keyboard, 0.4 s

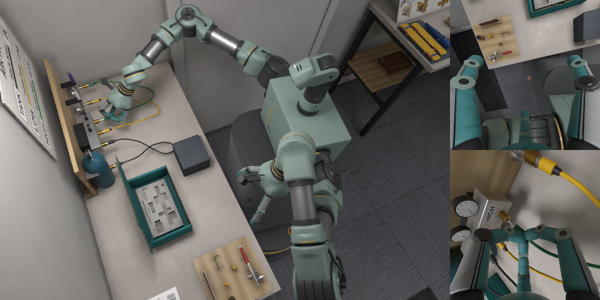R -387 1088 710, -51 82 -25, 74 57 36, 1, tips 0 -8 129, 9 2 134, -9 2 134. L 152 834 307, -16 99 -5, -66 -7 75, 142, tips 0 82 147, 71 -41 147, -71 -41 147. Base. Camera 1166, 5 88 47, 100 -6 0

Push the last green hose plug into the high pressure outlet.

R> a7 r1 s4 x1
